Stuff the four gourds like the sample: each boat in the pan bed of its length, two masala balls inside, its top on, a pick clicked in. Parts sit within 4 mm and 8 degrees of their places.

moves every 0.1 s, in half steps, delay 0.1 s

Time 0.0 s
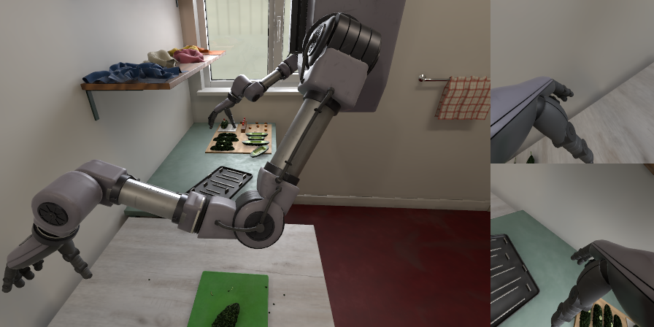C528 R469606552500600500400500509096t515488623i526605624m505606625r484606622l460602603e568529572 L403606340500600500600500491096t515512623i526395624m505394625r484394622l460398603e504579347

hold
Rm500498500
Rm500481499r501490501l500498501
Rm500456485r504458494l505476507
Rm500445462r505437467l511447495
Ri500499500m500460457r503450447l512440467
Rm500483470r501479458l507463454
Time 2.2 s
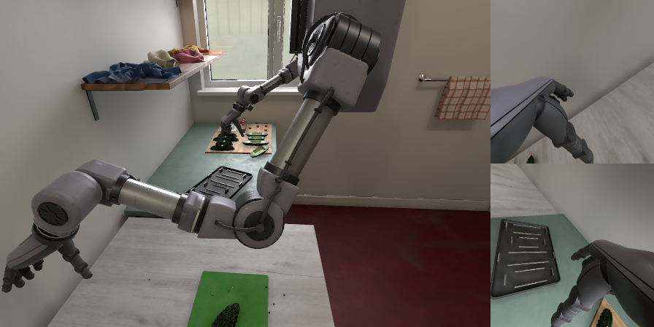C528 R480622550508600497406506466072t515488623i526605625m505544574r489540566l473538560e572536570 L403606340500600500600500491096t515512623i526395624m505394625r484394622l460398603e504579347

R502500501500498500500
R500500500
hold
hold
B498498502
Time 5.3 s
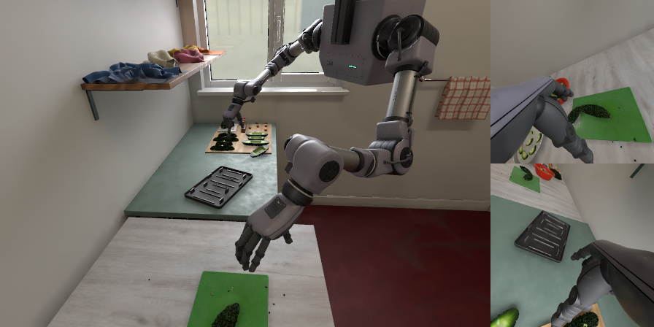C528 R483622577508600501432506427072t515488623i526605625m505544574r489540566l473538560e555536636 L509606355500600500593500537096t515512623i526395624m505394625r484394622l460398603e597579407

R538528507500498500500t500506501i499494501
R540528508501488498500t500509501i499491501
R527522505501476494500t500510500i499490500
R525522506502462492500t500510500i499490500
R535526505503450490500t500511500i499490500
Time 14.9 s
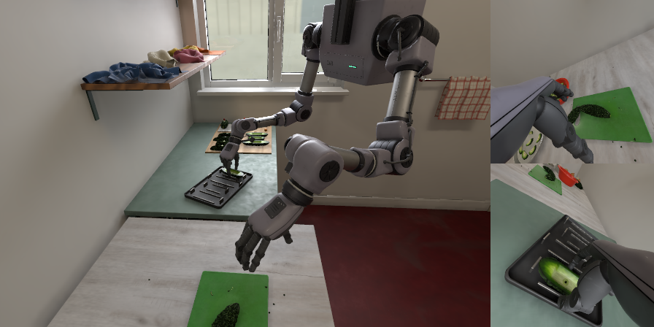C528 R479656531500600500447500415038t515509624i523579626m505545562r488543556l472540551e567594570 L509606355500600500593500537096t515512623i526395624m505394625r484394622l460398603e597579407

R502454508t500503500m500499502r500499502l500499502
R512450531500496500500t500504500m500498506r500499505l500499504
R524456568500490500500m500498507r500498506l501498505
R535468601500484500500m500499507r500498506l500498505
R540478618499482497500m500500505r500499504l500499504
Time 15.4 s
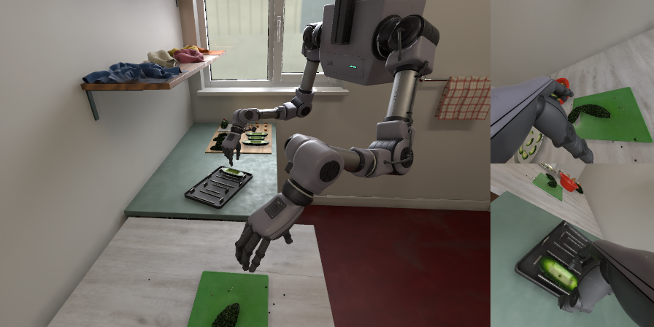C528 R484645543499600501452500412034t515512624i523579626m505543570r489541563l473538557e570589588 L509606355500600500593500537096t515512623i526395624m505394625r484394622l460398603e597579407

R543488622499480497500m500500504r500500503
R543496622498480499500r500500502
R543500625498480499500
R544500628498480499500
R544500628500480500500
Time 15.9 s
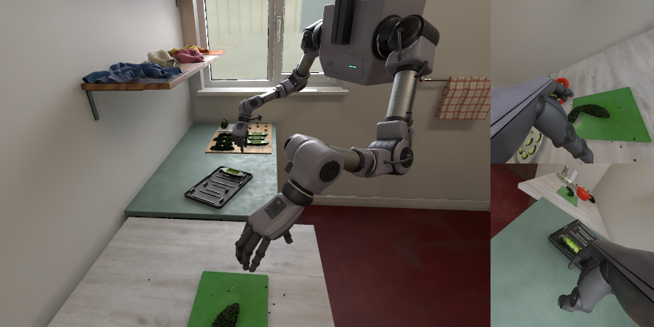C528 R495644575500600500469500405033t515513624i523579626m505543574r489540566l473538559e568560626 L509606355500600500593500537096t515512623i526395624m505394625r484394622l460398603e597579407

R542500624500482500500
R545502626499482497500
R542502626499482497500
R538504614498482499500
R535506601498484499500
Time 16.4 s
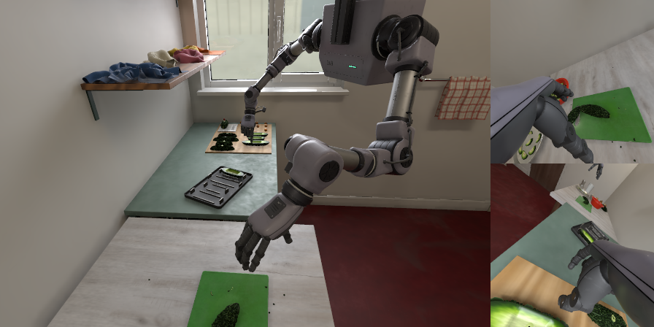C528 R506644607499600500485500401033t515513624i523579626m505543574r489540566l473538559e556532637 L509606355500600500593500537096t515512623i526395624m505394625r484394622l460398603e597579407

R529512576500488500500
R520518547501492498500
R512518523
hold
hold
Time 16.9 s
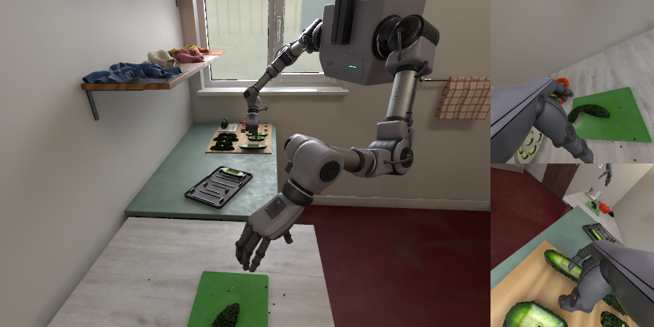C528 R511648619500600500491500400033t515513624i523579626m505543574r489540566l473538559e558536637 L509606355500600500593500538096t515512623i526395624m505394625r484394622l460398603e597579407

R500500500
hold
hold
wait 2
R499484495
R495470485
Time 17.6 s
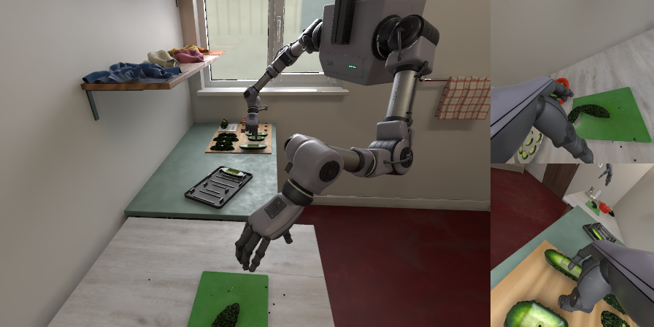C528 R511647619500600500491500400033t515513624i523579626m505543574r489540566l473538559e557534637 L509606355500600500593500537096t515512623i526395624m505394625r484394622l460398603e597579407

R485472463500498500500
R481488442
R482504437498496499500
R485516448
R488522469499498502500
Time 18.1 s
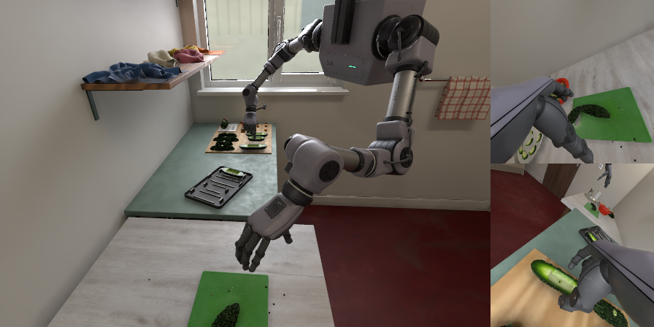C528 R507644607501600500494500400033t515513624i523579626m505543574r489540566l473538559e557535637 L509606355500600500593500538096t515512623i526395624m505394625r484394622l460398603e597579407

R495524485
R499516497
R500506500
hold
hold
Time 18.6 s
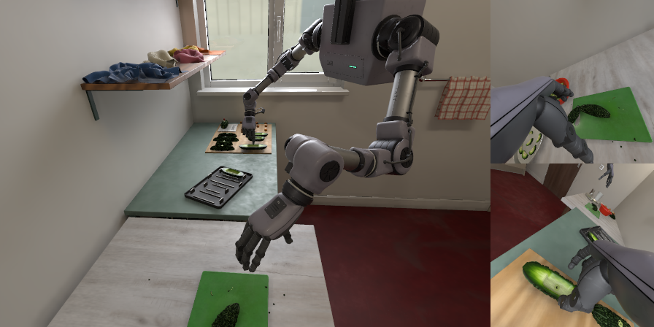C528 R506648604500600500494500400033t515513624i523579626m505543574r489540566l473538559e560542635 L509606355500600500593500537096t515512623i526395624m505394625r484394622l460398603e597579407

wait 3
R500514500t499498500i500503500
R502528501500498500500
R503536499t500498500
R500538500
R499532502
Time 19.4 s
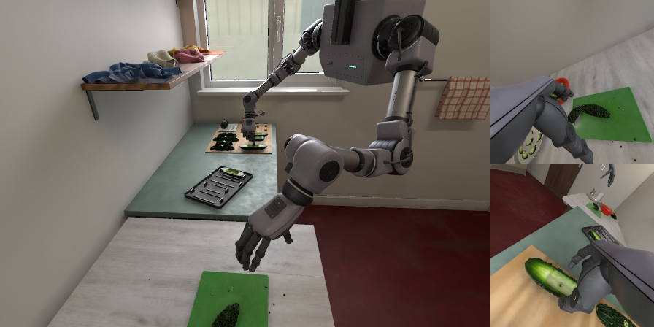C528 R506653605500600499495499400037t515511624i524582626m505543574r489540566l473538559e564552631 L509606355500600500593500538096t515512623i526395624m505394625r484394622l460398603e597579407

R500524500
R500514500
hold
hold
hold
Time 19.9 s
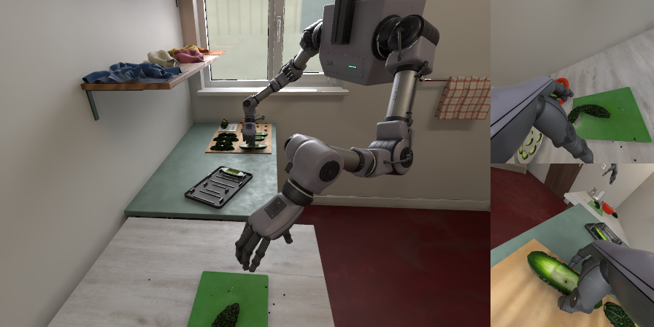C528 R506658605500600500495500400037t515511624i524582626m505543574r489540566l473538559e564556628 L509606355500600500593500537096t515512623i526395624m505394625r484394622l460398603e597579407

Rt500504500i500497500
Rt500506500i500495500
hold
Rt500504500i500495500
Rt500503500i500495500
Rt500498500i500494500
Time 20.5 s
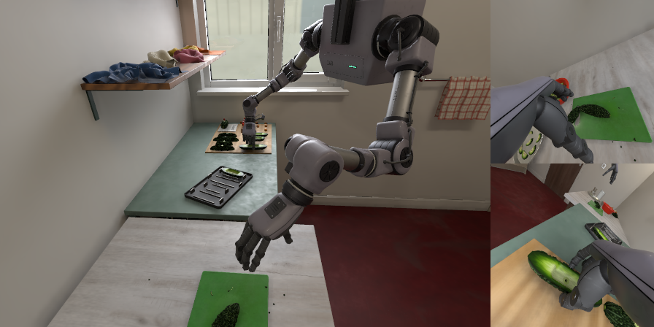C528 R506658605500600500495500400028t515516624i523576626m505543574r489540566l473538559e564556628 L509606355500600500593500537096t515512623i526395624m505394625r484394622l460398603e597579407

Rt500503500
Rt501510499i500491498m500500497r500500497l500500498
Rt501517498i499488497
Rt501515498m500500497r500500497l500500497
R500490500t502516497i499486497m500500497r500500497
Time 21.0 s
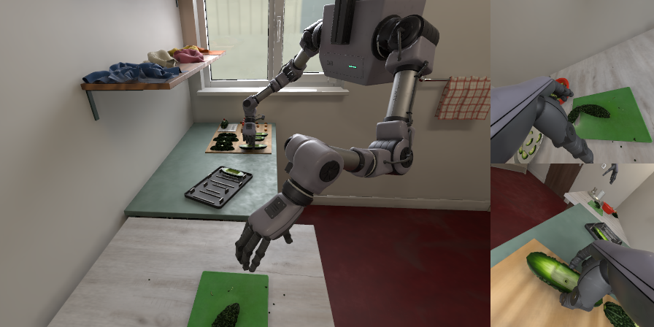C528 R506658605500600500495500400026t514518624i523573626m505543571r489540563l473538557e564556628 L509606355500600500593500538096t515512623i526395624m505394625r484394622l460398603e597579407

R500472500m500500497l500500498
R495452490500502500500m500500497r500500497l500500498
R487436471500506500500m500500497r500500497l500500498
R476438439500512500500
R463452407500516500500i499485497m500500497r500501497l500501498
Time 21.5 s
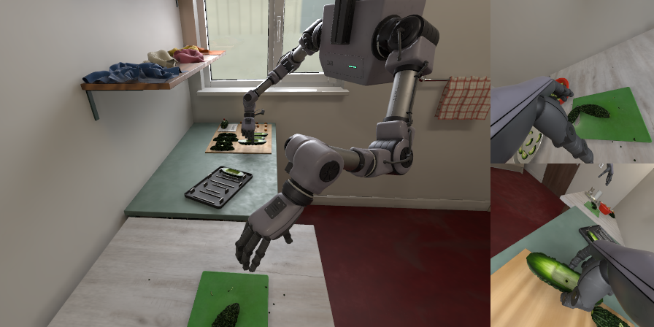C528 R503646599500600500490500400025t514518624i523573626m505543566r489540559l473538554e560542635 L509606355500600500593500537096t515512623i526395624m505394625r484394622l460398603e597579407

R455470386498516499500
R453484378498518499500
R451492377500520500500m500501498r500501499l500501499
R450498378501518503500
R449500376501518503500
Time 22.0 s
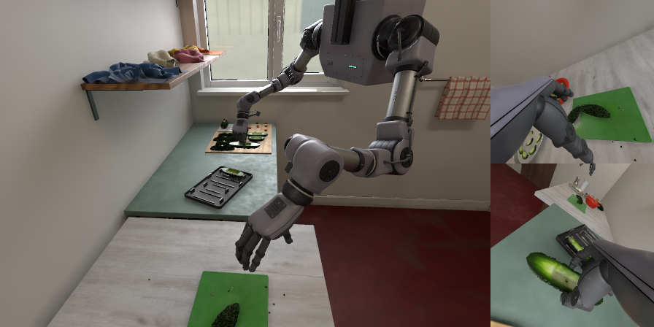C528 R491641568500600500475500403025t514518624i523574626m505544563r488542556l472539552e566567620 L509606355500600500593500538096t515512623i526395624m505394625r484394622l460398603e597579407

R450500378500518500500
R450500378500518500500
R450500378500518500500
R451504377502518501500
R452508379502518501500t504514498m500501500r500501500l500501499
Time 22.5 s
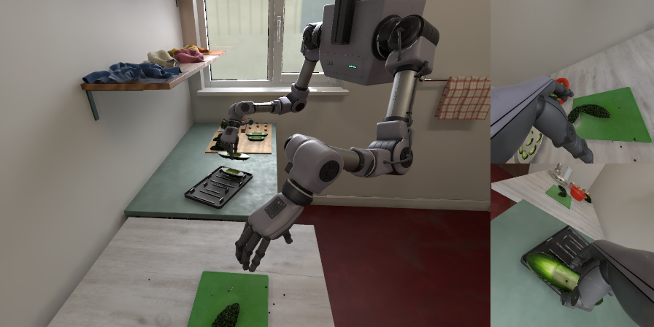C528 R478642536501600500459500409025t514518624i523574626m505544563r488542556l472540552e563591581 L509606355500600500593500538096t515512623i526395624m505394625r484394622l460398603e597579407

R456516391502518501500
R462524404501516503500
R474534431501510503500
R488538467500506500500
R497532493
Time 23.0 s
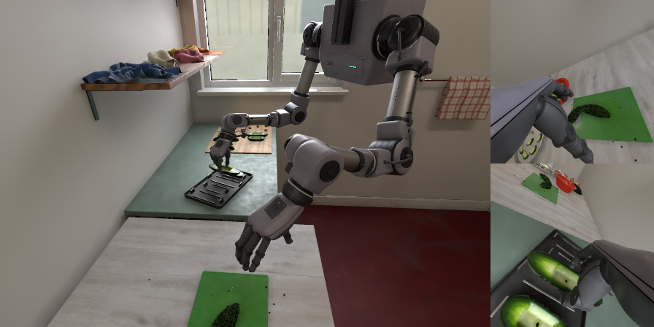C528 R470648515501600500449500414026t515518624i523574626m505545563r488543556l472540551e557593555 L509606355500600500593500538096t515512623i526395624m505394625r484394622l460398603e597579407

R501516503
R502506501
hold
hold
hold
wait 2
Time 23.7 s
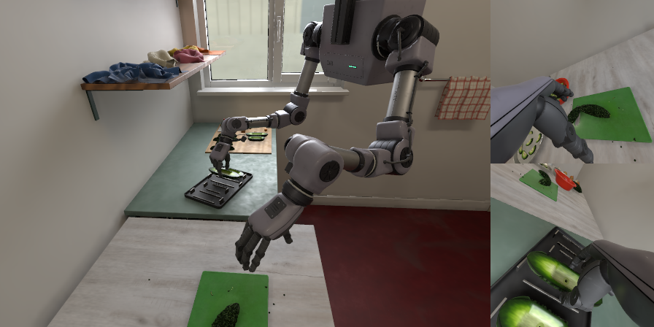C528 R470650515501600500449500414026t515518624i523573626m505545563r488543556l472540551e557593555 L509606355500600500593500538096t515512623i526395624m505394625r484394622l460398603e597579407

R499512502
R501526503
R502532501499502502500
R500530500t502515498
R500526500
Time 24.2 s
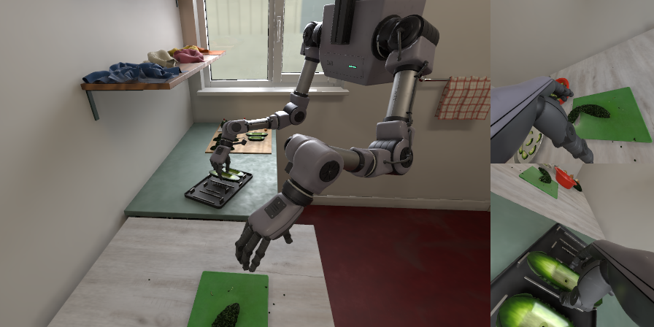C528 R470656515500600500448500415026t515518624i523573626m505545563r488543556l472540551e557593555 L509606355500600500593500538096t515512623i526395624m505394625r484394622l460398603e597579407

R500518500
R500510500
hold
hold
hold
Rt501508499i500493499
